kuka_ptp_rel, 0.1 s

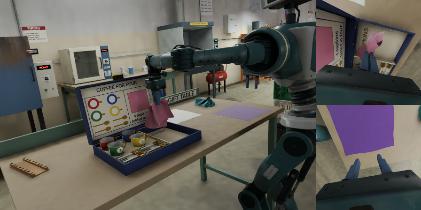R joints 109 76 -120 123 -89 73 -42, 361 -305 144, 1 10 -100, 100 -4 1, 50. L joints 92 62 -94 84 -89 88 -69, 499 398 182, 0 0 -100, -100 2 0, 3. Torso joints 420. Base. Camera -376 1125 449, 75 -62 -24, -66 -75 -10

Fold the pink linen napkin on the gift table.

L: PTP_REL {A1 -0.63, A2 -0.98, A3 -0.13, A4 -1.40, A5 -0.12, A6 -0.69, A7 -0.41}
L: GRIP(0.1)
